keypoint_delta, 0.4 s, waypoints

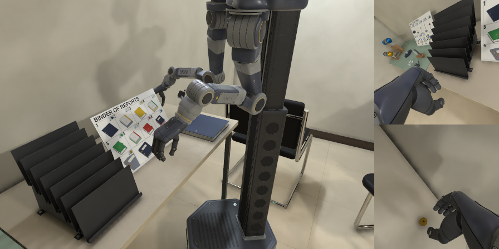R -193 658 1531, 0 100 0, -98 0 18, 42, tips 14 19 124, 21 75 126, 4 75 126, -13 76 122, -28 78 109. L -74 497 735, 0 100 0, 94 0 34, 20, tips 15 -29 124, 21 -64 126, 4 -64 125, -12 -65 122, -28 -67 109. Base. Camera 739, 0 47 88, 100 1 0

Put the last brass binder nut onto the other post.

R496501499497500501506501500t500500501m500500500r500500500l500500500 L496501499496501499505501502t500500500i500500500m500500500l500500500 B501500500
